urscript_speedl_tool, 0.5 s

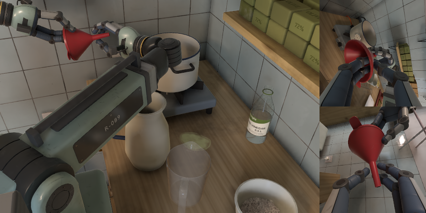R -177 398 823, -82 9 56, -2 -99 13, 10, tips 0 -15 145, 12 18 146, -12 5 144. L -255 365 794, 86 42 30, 49 -84 -23, 0, tips 0 8 145, 12 -9 147, -12 -8 146. Camera 1581, 0 63 78, 100 0 0

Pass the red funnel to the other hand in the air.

speedl(in_tool([0.000, 0.000, 0.000, 0.00, 0.00, 0.00]), a=5) # right
rq_move(201) # right
set_thumb([0.000, -0.001, 0.000]) # right
set_index([0.000, -0.009, 0.000]) # right
set_middle([0.000, 0.011, 0.002]) # right
speedl(in_tool([0.000, 0.000, 0.000, 0.00, 0.00, 0.00]), a=5) # left
rq_move(254) # left
set_thumb([0.000, 0.000, 0.000]) # left
set_index([0.000, 0.000, 0.000]) # left
set_middle([0.000, 0.000, 0.000]) # left
